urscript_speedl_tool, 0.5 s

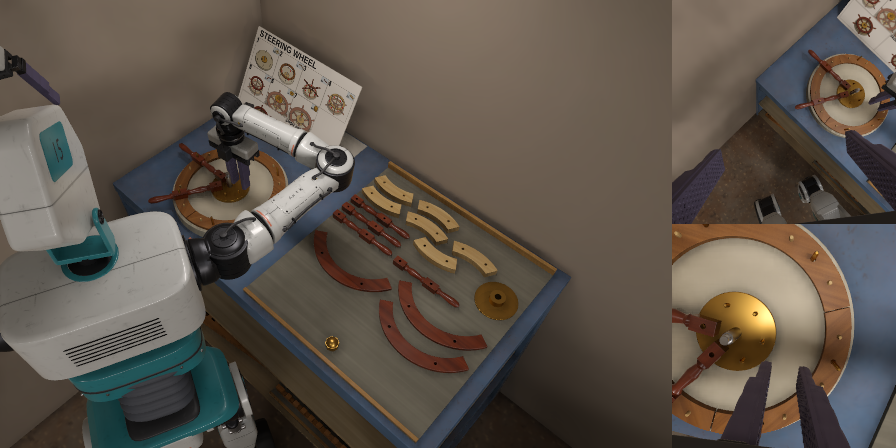R -255 1182 1036, 0 100 0, 83 0 -56, 27. L -627 781 882, 13 93 35, 97 -19 15, 128. Base. Camera 1311, 0 80 60, 100 0 0

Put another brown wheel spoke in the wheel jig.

speedl(in_tool([0.111, 0.256, 0.001, 0.00, 0.00, -1.05]), a=5) # right
rq_move(201) # right
speedl(in_tool([0.000, 0.000, 0.000, 0.00, 0.00, 0.00]), a=5) # left
rq_move(0) # left
set_base([0.000, 0.000, 0.000])
